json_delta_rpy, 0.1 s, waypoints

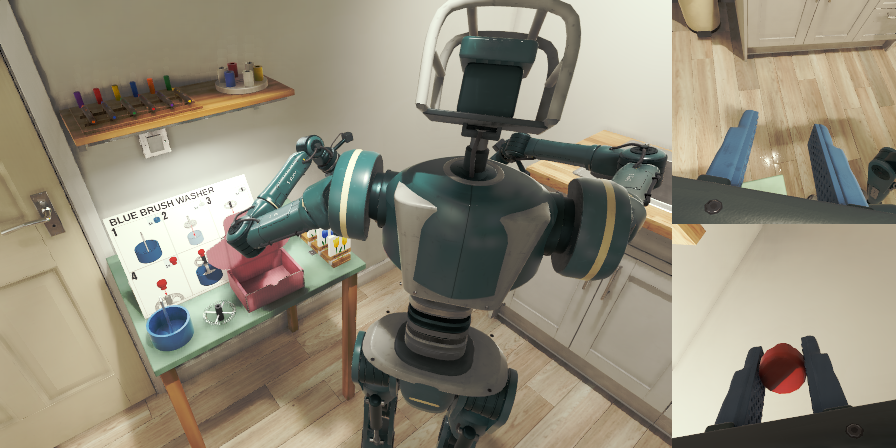R 680 -104 278, 80 13 -59, -53 63 -57, 28. L 401 285 275, 39 -62 -68, -85 -53 0, 41. Base. Camera -649 35 900, 78 25 -58, 30 -96 -1

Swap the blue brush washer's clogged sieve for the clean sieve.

{"right": {"position": {"x": 1.1, "y": -0.2, "z": 0.0}, "rotation": {"roll": 0.1, "pitch": 0.6, "yaw": -0.2}, "grip": 0.17}, "left": {"position": {"x": 0.6, "y": 1.0, "z": -0.2}, "rotation": {"roll": 0.0, "pitch": -0.1, "yaw": 0.7}}, "base": {"forward": -142.3, "left": 77.9, "turn_left": -4.5}}
